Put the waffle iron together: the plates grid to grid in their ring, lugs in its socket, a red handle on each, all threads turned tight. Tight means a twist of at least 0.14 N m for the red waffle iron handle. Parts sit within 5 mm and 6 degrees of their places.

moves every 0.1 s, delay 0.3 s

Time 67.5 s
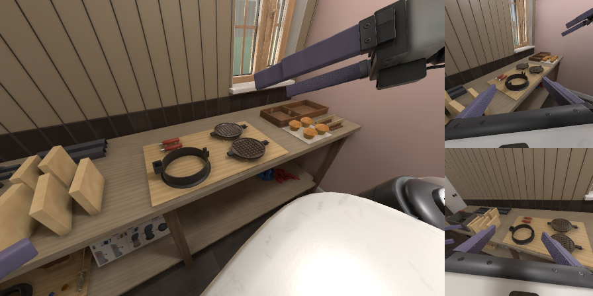C536 R523517323426545551566530569128e620546288 L428548271535524590594493466128e406589162 E455537

hold
R500497500 L500497500
R500491500e500491500 L500491500e500491500
R500483500e500483499 L500483500e501483500
R500477500e500477501 L500477500e499478500
R500475500e499476503 L500475500e497477502
R500476500e499477503 L500476500e498477501
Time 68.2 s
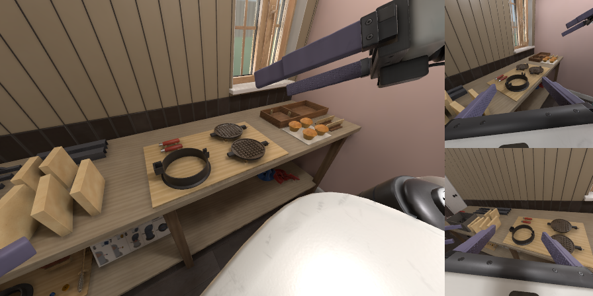C536 R523517323426545551566530569128e620547289 L428547271535524590594493466128e406590162 E455537

R500479500e500479500 L500479500e500479500
R500480500e500480499 L500480500e500480500
R500484500e501483497 L500484500e502482498
R500491500e501490495 L500491500e505488497
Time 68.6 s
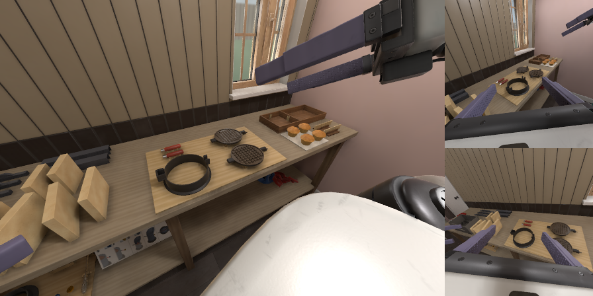C536 R523515323426545551566530569128e620546290 L428546271535524590594493466128e405589163 E455537

hold
hold
hold
hold
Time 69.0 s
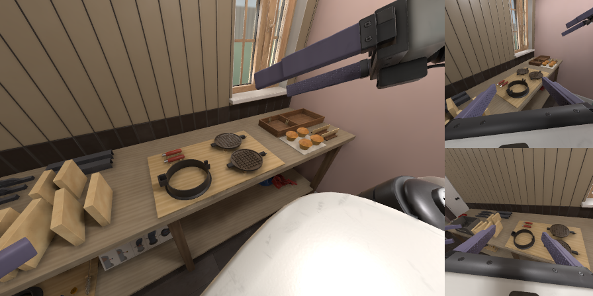C536 R523517323426545551566530569128e620546289 L428548271535524590594493466128e406589162 E455537

hold
B500500498
B500500491
B500500482
B500500474
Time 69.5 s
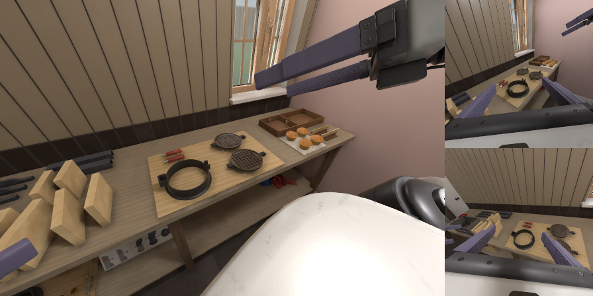C536 R523517323426545551566530569128e620546288 L428548271535524590594493466128e406589162 E455537

B500500466
L501500501 B500500458
R501500500 B500500450
B500500443
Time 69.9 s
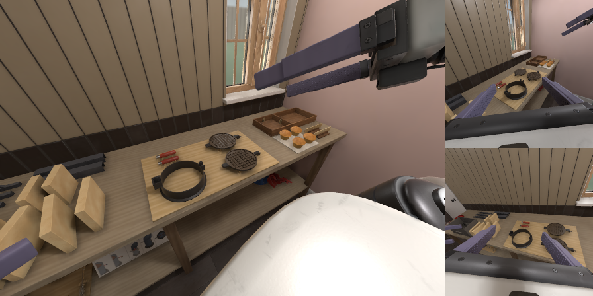C536 R523517323426545551566530569128e620546288 L428548271535524590594493466128e406589162 E455537

L500499500 B500500438
B500500433
L500500500 B500500429
B500500425
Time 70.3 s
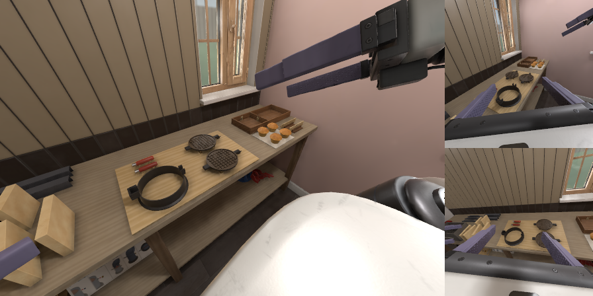C536 R524517323426545551566530569128e620546288 L428548272535524590594493466128e406589162 E455537

B500500422
B500500420
B500500420
B500500420
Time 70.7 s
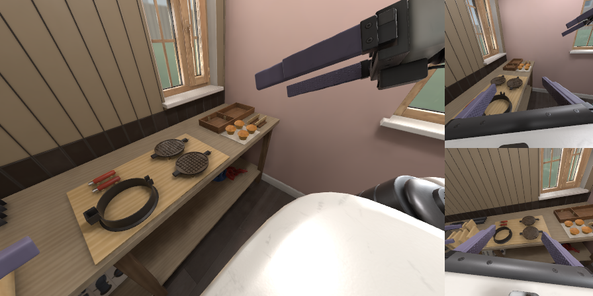C536 R524517323426545551566530569128e620546288 L428548272535524590594493465128e406589163 E455537

B500500421
B500500424
B500500427
B500500431
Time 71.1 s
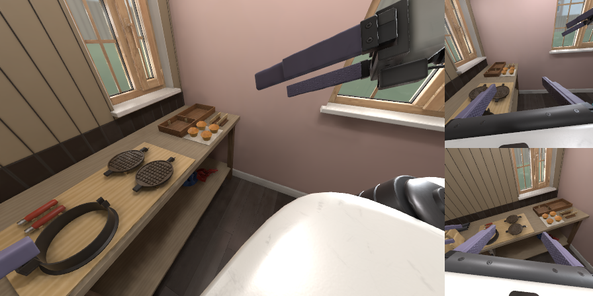C536 R524517323426545551566530569128e620546288 L428548272535524590594493465128e406589163 E455537

B500500436
B500500441
B500500447
B500500455
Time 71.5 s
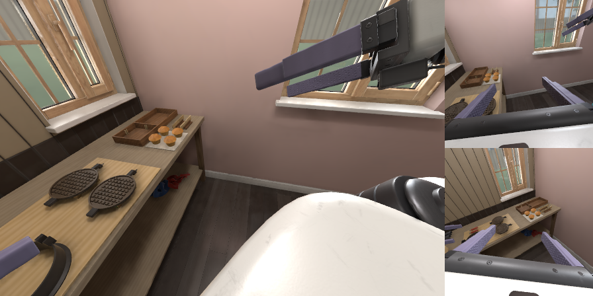C536 R524517323426545551566530569128e620546288 L428548272535524590594493465128e406589163 E455537

B500500463
B500500470
L499500499 B500500478
R499500500 B500500487
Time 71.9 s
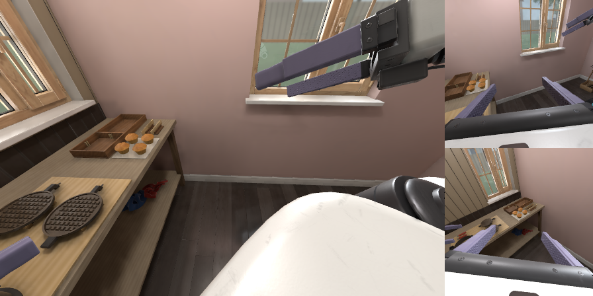C536 R524517323426545551566530569128e620546288 L428548272535524590594493465128e406589163 E455537

B501500495
B508500500
B519500501
B532500500
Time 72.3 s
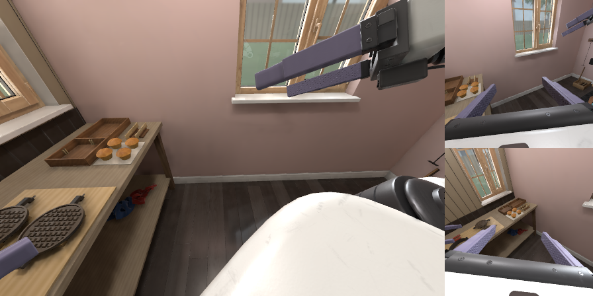C536 R524517323426545551566530569128e620546288 L428548271535524590594493466128e406589162 E455537

B543500500
B552500500
B559500500
R499500501 B562500500
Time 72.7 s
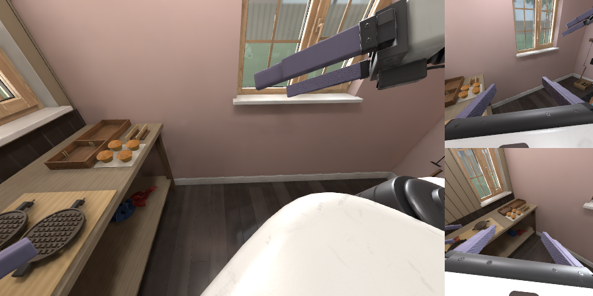C536 R523517323426545551566530569128e618546290 L428547271535524591594493466128e404589164 E455537

B562500500
B560500500
B555500500
B547500500
